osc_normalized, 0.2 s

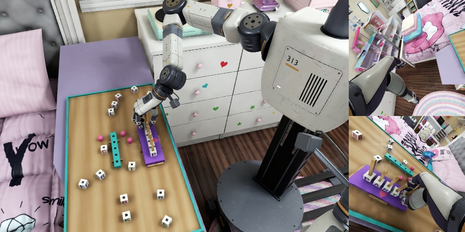R 430 -368 808, 2 -1 -100, 91 -42 2, 18, tips 15 30 124, 21 62 126, 4 63 125, -13 56 122, -28 58 109. L 575 244 1093, 0 0 -100, -100 0 0, 96, tips 15 12 123, 21 -106 124, 4 -106 125, -13 -107 122, -28 -104 102. Base. Camera 779 212 1546, -45 -53 -72, -77 64 1

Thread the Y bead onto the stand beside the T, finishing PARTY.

[-0.001, 0.001, -0.045, 0.000, 0.000, 0.000, 0.95, 0.000, 0.000, 0.000, 0.000, 0.000, 0.000, 0.000, 0.000, 0.000, 0.000, 0.000, 0.000, 0.000, 0.000, 0.000, 0.000, 0.000, 0.000, 0.000, 0.000, 0.000, -1.00, 0.000, 0.000, 0.000, 0.000, 0.000, 0.000, 0.000, 0.000, 0.000, 0.000, 0.000, 0.000, 0.000, 0.000, 0.000, 0.000, 0.000, 0.000]
